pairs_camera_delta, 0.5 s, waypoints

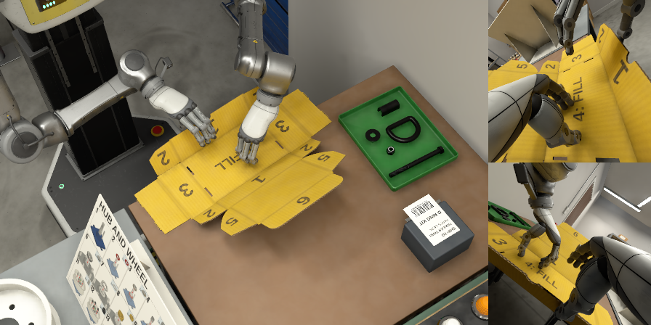R -114 -75 1912, 44 75 49, 58 18 -79, 84, tips 10 -2 133, 25 99 136, 6 98 135, -11 99 132. L 23 -42 1951, 6 54 84, 52 -73 43, 49, tips 13 -18 134, 25 -83 135, 7 -84 135, -11 -85 131. Base. Camera 1646, -5 -53 -85

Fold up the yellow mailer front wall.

R: position x=+43 y=+45 z=-32 rotation rx=+6.3 ry=-6.2 rz=+3.4 grip=-16 thumb thumb_x=+2 thumb_y=+12 thumb_z=+1 index index_x=+0 index_y=+0 index_z=+0 middle middle_x=+0 middle_y=+0 middle_z=+0 ring ring_x=+0 ring_y=+0 ring_z=+0 | L: position x=+1 y=+5 z=+9 rotation rx=+0.1 ry=-0.1 rz=+0.1 grip=+4 thumb thumb_x=+0 thumb_y=+0 thumb_z=+1 index index_x=+0 index_y=-5 index_z=+0 middle middle_x=+0 middle_y=-1 middle_z=+1 ring ring_x=+0 ring_y=+0 ring_z=+0 | base forward=+0 left=+0 turn_left=+0.0
